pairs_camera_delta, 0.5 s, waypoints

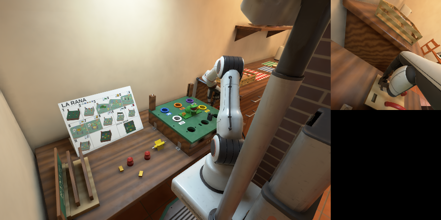R 386 -57 1366, -5 85 52, 79 -29 54, 9, tips 22 44 176, 22 87 178, 9 62 94, -14 58 84, -31 58 76. Base. Camera 705, 5 -85 -52

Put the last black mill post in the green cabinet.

position x=+0 y=-30 z=-26 rotation rx=-0.1 ry=+1.3 rz=+0.9 grip=-9 thumb thumb_x=+2 thumb_y=+21 thumb_z=-7 index index_x=+4 index_y=-20 index_z=-8 middle middle_x=+0 middle_y=+2 middle_z=-4 ring ring_x=+0 ring_y=+3 ring_z=-4 little little_x=+0 little_y=+1 little_z=-4 | base forward=+0 left=+0 turn_left=+0.0
